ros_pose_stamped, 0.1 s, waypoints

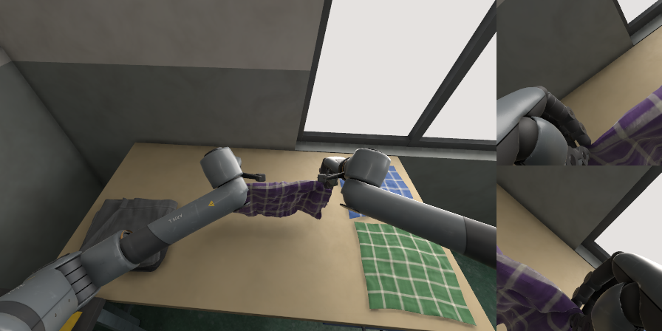R 611 -194 967, 3 0 -100, 100 8 3, 0, tips 15 44 120, 25 59 124, 6 61 124, -13 56 121. L 588 88 969, 3 1 -100, -100 -8 -3, 0, tips 17 -44 121, 24 -58 124, 6 -56 123, -13 -53 121. Base. Head 5 45. Camera 153 7 1502, 69 6 -72, 9 -100 0
right_pose: {position: {x: 0.6108, y: -0.1940, z: 0.9669}, orientation: {x: 0.679, y: 0.734, z: 0.010, w: 0.012}}
right_gripper: {position: 0.0000}
right_thumb: {thumb_x: 0.0150, thumb_y: 0.0443, thumb_z: 0.1199}
right_index: {index_x: 0.0246, index_y: 0.0594, index_z: 0.1242}
right_middle: {middle_x: 0.0056, middle_y: 0.0606, middle_z: 0.1239}
right_ring: {ring_x: -0.0133, ring_y: 0.0556, ring_z: 0.1206}
left_pose: {position: {x: 0.5883, y: 0.0877, z: 0.9689}, orientation: {x: -0.735, y: 0.678, z: -0.009, w: 0.014}}
left_gripper: {position: 0.0000}
left_thumb: {thumb_x: 0.0170, thumb_y: -0.0440, thumb_z: 0.1208}
left_index: {index_x: 0.0245, index_y: -0.0578, index_z: 0.1240}
left_middle: {middle_x: 0.0056, middle_y: -0.0564, middle_z: 0.1232}
left_ring: {ring_x: -0.0131, ring_y: -0.0533, ring_z: 0.1212}
base: {forward: 0.0000, left: 0.0000, turn_left: 0.000}
head: {pan: 0.086, tilt: 0.785}

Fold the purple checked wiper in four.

right_pose: {position: {x: 0.6169, y: -0.2193, z: 0.9693}, orientation: {x: 0.684, y: 0.730, z: 0.014, w: 0.015}}
right_thumb: {thumb_x: 0.0199, thumb_y: 0.0607, thumb_z: 0.1124}
right_index: {index_x: 0.0237, index_y: 0.0450, index_z: 0.1189}
right_middle: {middle_x: 0.0056, middle_y: 0.0543, middle_z: 0.1215}
right_ring: {ring_x: -0.0134, ring_y: 0.0555, ring_z: 0.1207}
left_pose: {position: {x: 0.6043, y: 0.0637, z: 0.9707}, orientation: {x: -0.726, y: 0.688, z: -0.016, w: 0.022}}
left_thumb: {thumb_x: 0.0200, thumb_y: -0.0631, thumb_z: 0.1116}
left_index: {index_x: 0.0235, index_y: -0.0428, index_z: 0.1179}
left_middle: {middle_x: 0.0056, middle_y: -0.0521, middle_z: 0.1214}
left_ring: {ring_x: -0.0133, ring_y: -0.0532, ring_z: 0.1212}
base: {forward: -0.0006, left: 0.0000, turn_left: 0.000}
head: {pan: 0.088, tilt: 0.785}
